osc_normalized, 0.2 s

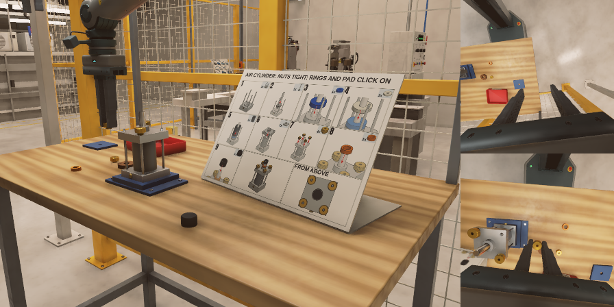R 477 -103 979, 0 0 -100, 8 100 0, 23. L 560 383 1295, -1 -1 -100, -1 100 -1, 70. Base. Camera -100 -953 1140, 76 60 -24, 62 -79 -1

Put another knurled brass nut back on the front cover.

[-0.045, -0.174, 0.072, -0.006, 0.009, 0.540, 1.00, 0.000, 0.000, 0.000, 0.000, 0.000, 0.000, -0.10, 0.000, 0.000, 0.000]
